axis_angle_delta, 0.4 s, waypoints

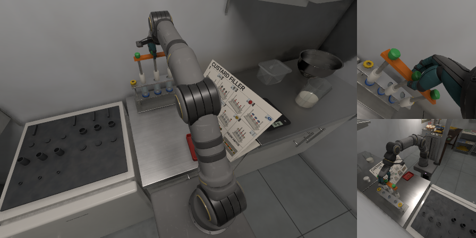R 668 21 331, 16 -1 -99, 99 0 16, 20, tips 13 22 104, 20 55 105, 5 54 106. Base. Head -19 52. Camera 11 134 690, 59 -21 -78, -33 -94 0

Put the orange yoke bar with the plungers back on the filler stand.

position: 3.9 -0.1 -2.3; rotation: 0.01 -0.81 0.59 0.3; gripper: 0.5; thumb: 0.1 1.4 -0.4; index: -0.1 -0.6 -0.2; middle: 0.0 -0.8 -0.3
base: 0.0 0.0 0.0
